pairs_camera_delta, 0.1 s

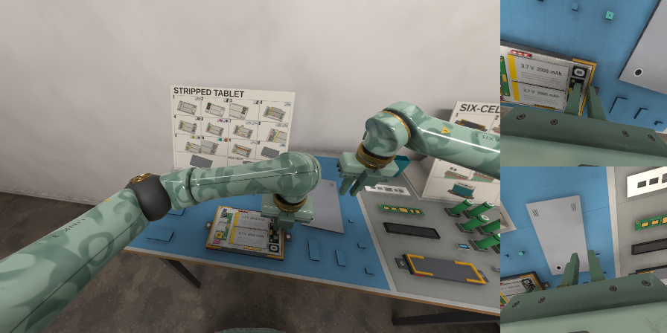R 277 69 471, 0 70 71, 99 10 -10, 18. L 83 161 451, 0 71 70, 99 11 -11, 14. Base. Head 0 45. Camera 1290, 0 -71 -71

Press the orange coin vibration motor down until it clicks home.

R: position x=+0 y=+0 z=+0 | L: position x=+1 y=+3 z=+2 rotation rx=+0.0 ry=+0.0 rz=+0.0 | base forward=+0 left=+0 turn_left=+0.0 | head pan=-0.1 tilt=+0.0
